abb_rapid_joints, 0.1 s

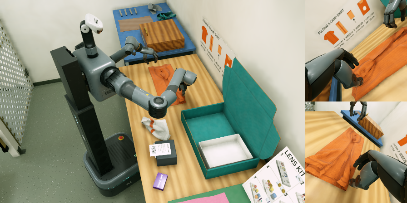R joints 20 85 -26 117 103 -54 -34, 503 -282 79, -1 0 -100, 47 88 -1, 39, tips 16 19 124, 26 75 125, 6 75 125, -15 75 121. L joints 16 27 -29 135 21 -86 23, 502 70 137, 15 -8 -99, -87 47 -17, 40, tips 17 -19 123, 26 -75 125, 6 -75 125, -15 -75 121. Torso joints 603. Base. Camera -355 -1245 1214, 39 61 -69, 81 -58 -6
T_ROB_R: MoveAbsJ [20.1,84.9,-26.2,117.1,103.5,-53.8,-34.1], vmax, fine, tool0;
T_ROB_R: g_MoveTo 39.1;
T_ROB_R: Set_thumb [16.5,19.0,123.6];
T_ROB_R: Set_index [26.0,74.6,124.8];
T_ROB_R: Set_middle [5.6,74.8,124.6];
T_ROB_R: Set_ring [-15.1,75.2,121.3];
T_ROB_L: MoveAbsJ [16.5,27.1,-28.6,134.7,20.6,-85.6,22.8], vmax, fine, tool0;
T_ROB_L: g_MoveTo 39.6;
T_ROB_L: Set_thumb [17.0,-18.6,123.1];
T_ROB_L: Set_index [26.1,-74.5,124.6];
T_ROB_L: Set_middle [5.6,-74.9,124.6];
T_ROB_L: Set_ring [-15.1,-75.2,121.2];
Set_torso [603.1];
Set_base [0.0,0.0,0.0];

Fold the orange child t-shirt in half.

T_ROB_R: MoveAbsJ [18.5,86.3,-25.2,117.5,104.5,-53.0,-34.6], vmax, fine, tool0;
T_ROB_R: g_MoveTo 39.6;
T_ROB_R: Set_thumb [16.5,18.8,123.6];
T_ROB_R: Set_index [25.6,73.9,124.8];
T_ROB_R: Set_middle [5.6,75.0,124.5];
T_ROB_R: Set_ring [-14.9,75.3,121.3];
T_ROB_L: MoveAbsJ [17.1,26.6,-29.3,134.2,20.4,-85.5,23.0], vmax, fine, tool0;
T_ROB_L: Set_thumb [17.0,-18.4,123.1];
T_ROB_L: Set_index [25.7,-73.9,124.5];
T_ROB_L: Set_ring [-14.9,-75.3,121.1];
Set_base [0.0,0.0,0.1];
